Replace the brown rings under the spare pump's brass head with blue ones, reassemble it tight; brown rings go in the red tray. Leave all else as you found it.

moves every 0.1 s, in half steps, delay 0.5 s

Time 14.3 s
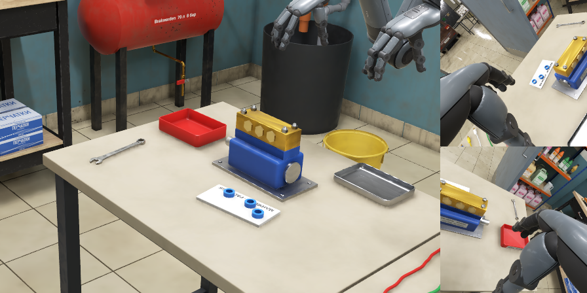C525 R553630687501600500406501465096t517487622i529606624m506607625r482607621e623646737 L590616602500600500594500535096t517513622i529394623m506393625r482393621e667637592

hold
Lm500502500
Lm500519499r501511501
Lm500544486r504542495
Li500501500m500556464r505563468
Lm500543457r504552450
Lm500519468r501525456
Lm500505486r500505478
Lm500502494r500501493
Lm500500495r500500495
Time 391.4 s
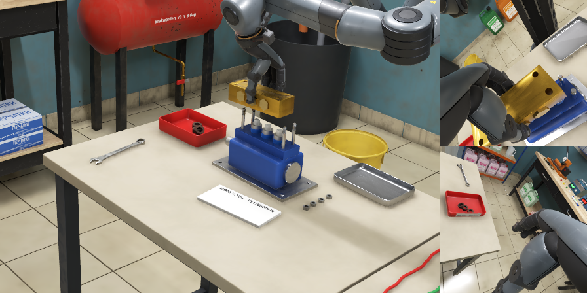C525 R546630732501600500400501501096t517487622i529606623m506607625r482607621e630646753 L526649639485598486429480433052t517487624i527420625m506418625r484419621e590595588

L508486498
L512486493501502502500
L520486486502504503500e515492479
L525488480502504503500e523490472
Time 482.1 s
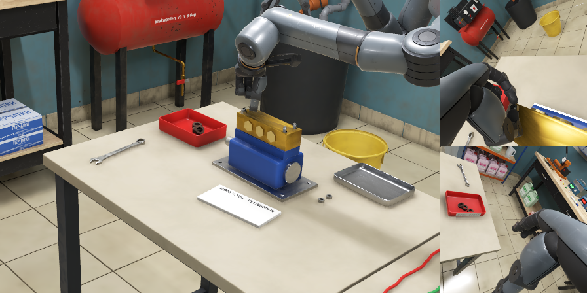C525 R547630732500600500400500501096t517487622i529606623m506607625r482607621e630646753 L523660649499600500503500400002t517468607i525443609m506456570r487459562e599603583

L502498499501402502500t500499501i500498500m500500504r500501504
L500498500500398500500t501498501i500504500m500500505r500501504
L503498501498398501500t501496501m500500503
L502500499498398501500t501496500i500506500
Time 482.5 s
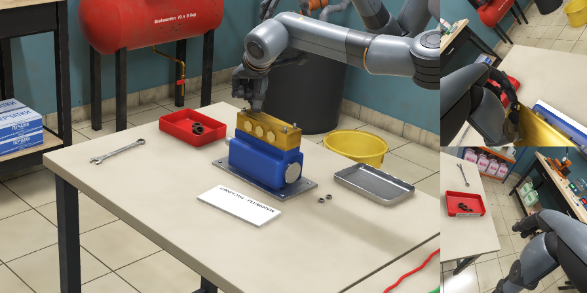C525 R546630732501600500400501501096t517487622i529606623m506607625r482607621e630646753 L522661648501600499539499408008t517472607i525439609m506456570r487459562e603603580

L502500499499396503500t500496500i499506500
L503500501498402501500i500506500
L503500501498440501500t501500499i500503498
L501500502498484501500t502492495i499509493m500500498r500500498
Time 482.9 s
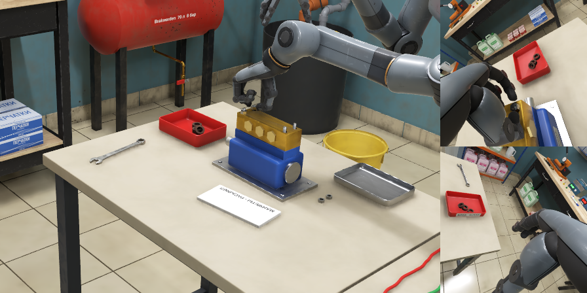C525 R546630732501600500400501501096t517487622i529606623m506607625r482607621e630646753 L523660648501600500591499458006t517470608i525438609m506456574r487460566e613612578

L500502500499536498500t503485492i499515489m500500497r500500497
L500502500499580498500t503483491i499516488
L499502498500598500500t503481491i498518488m500500497r500500497
L498502501500602500500m500500497r500500497
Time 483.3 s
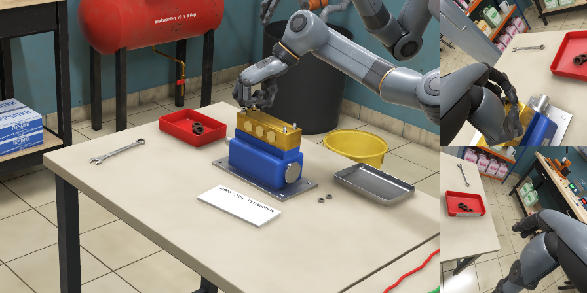C525 R546630732501600500400501501096t517487622i529606623m506607625r482607621e630646753 L523660648500600501597500526001t517467608i525443611m506456575r487460567e613625590

L498502501500602500500t503482491m500500497r500500497
L498502501502602499500m500500497r500500497
L497504499502600499500
L497504499501600502500t503486493i499514491m500500498
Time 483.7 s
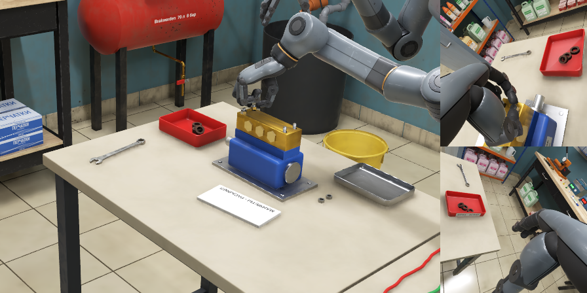C525 R546630732501600500400501501096t517487622i529606623m506607625r482607621e630646753 L523660648501600499600499491001t517467607i525443609m506456572r487460564e614622587

L497502499501602502500t501495498i500505497m500500501r500500501
L498502501502596499500t500501500i500499500
L498502501502562499500t499502500
L498502501502524499500t499503500i500498500
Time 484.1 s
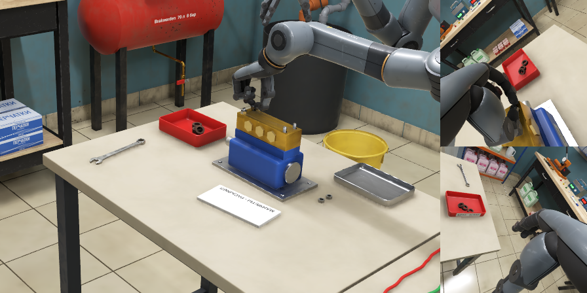C525 R547630732500600500400500501096t517487622i529606623m506607625r482607621e630646753 L523660648501600499567499425000t517467607i525444609m506456568r487460560e611609578

L500500500500506500500t499503500i500497500
Lt500505500i501493500m500500501r500500501
Lt500503501m500500503r500500503
Lt500501501m500500505r500500504
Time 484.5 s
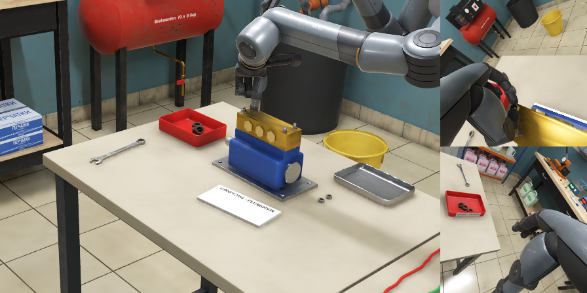C525 R547630732500600500400500501096t517487622i529606623m506607625r482607621e630646753 L523660649500600500504500400001t518467607i525443609m506456569r487460561e600604583

L498500501500492500500r500500504
L499502498499458498500m500500503r500500503
L502502496499420498500i500501500
L504500495500404500500
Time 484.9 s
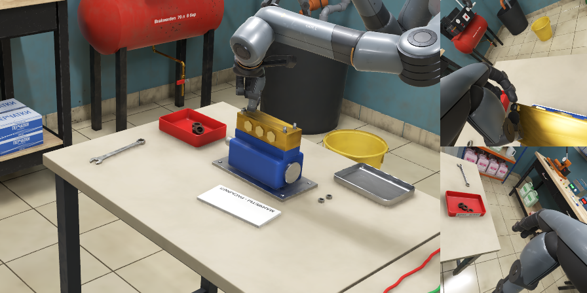C525 R547630732500600500400500501096t517487622i529606623m506607625r482607621e630646753 L522660649499600500498500400008t517472607i525438609m506456569r487460561e597604585

L503498498501402502500
L502498499501404502500e545532489
L501500502501404502500t501499500i500502500
L500500500498402501500t500495500i499506500
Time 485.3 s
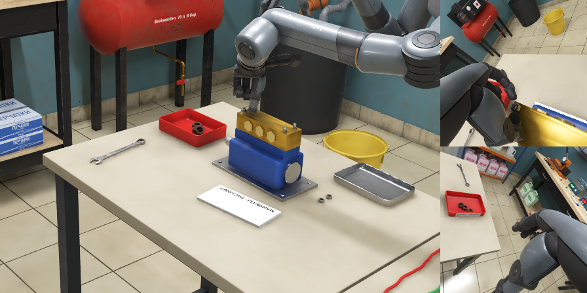C525 R546630732501600500400501501096t517487622i529606623m506607625r482607621e630646753 L522661648501600499520499402009t517472608i526435609m506456574r487460566e600604583

L502500499498400501500
L502498499498398501500i499506499
L503500498498400501500t500498499i499506499
L502500499498430501500t501500498i500503498
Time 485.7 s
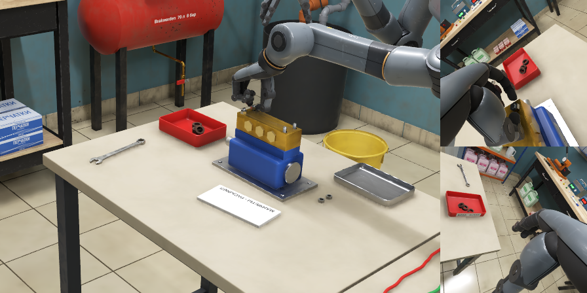C525 R547630732501600500400501501096t517487622i529606623m506607625r482607621e630646753 L523660647501600500574499433009t517472608i525436609m506456574r487460566e611607577

Lt502493496i499509495m500500498r500500498
L500502500497526499500t503486493i499514490m500500497r500500497
L500502500499574498500t503483492i499516489
L500502500500598500500t504481491i499518488m500500497r500500497e514442433
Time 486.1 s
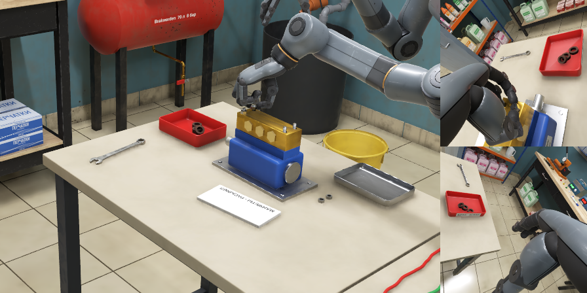C525 R547630732501600500400501501096t517487622i529606623m506607625r482607621e630646753 L523660648501600501600499509002t517468608i525442609m506456574r487460566e613620585

L499502498500602500500m500500497r500500497
L499504498500602500500m500500497
L497504499502602499500m500500497r500500497
L497504499502600499500
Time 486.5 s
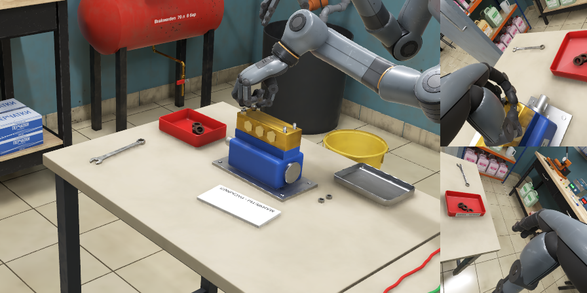C525 R546630732501600500400501501096t517487622i529606623m506607625r482607621e630646753 L523660648501600500599500514001t516467607i525444609m506456572r487460564e612624589

L497504499500598500500t506484492i499517489m500500497r500500498
L497504499500598500500t502493497i499508496m500500499r500499500
L497504499502598499500t499500500i500500499m500500502r500500502
L497504499503572501500t499501500i500499500m500500502r500500502
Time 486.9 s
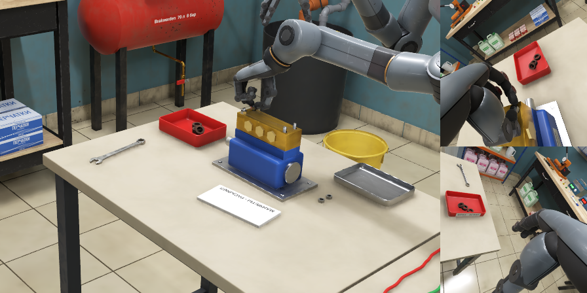C525 R547630732500600500400500501096t517487622i529606623m506607625r482607621e630646753 L523660648500600499587499450000t515466607i525444609m506456569r487460561e612610578

L497502499503534501500t499502500i500498500
L499502498500480500500t500503500i500497500
L501502497499430498500t500505500i500496500
L502502496499406498500t502504500i501493500m500500503r500500503
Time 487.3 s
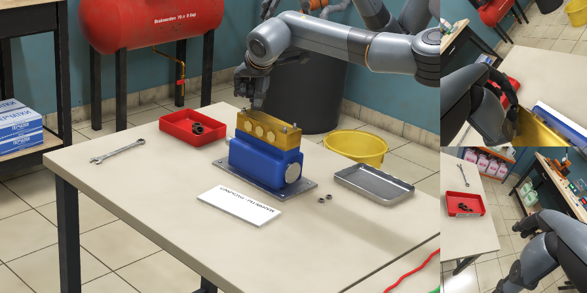C525 R547630732500600500400500501096t517487622i529606623m506607625r482607621e630646753 L523660649500600499523499403000t515467607i525444609m506456566r487460559e603602579

L503498498500404500500t502502501i500495500m500500505r500500504e556524473
L502498499501404502500m500500505r500500504e556552492
L500500500499404503500m500500504r500500503
L500500500498402501500t501495500i499505500r500500502
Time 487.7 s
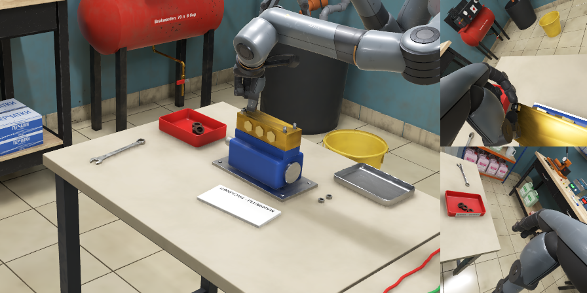C525 R546630732501600500400501501096t517487622i529606623m506607625r482607621e630646753 L522660649499600500507500400003t514468607i525442609m506456568r487460561e599602583

L502498499498400501500
L502498499498398501500i500505500r500500501
L503500501498398501500i499505500
L503500501498420501500t500503500i499505500
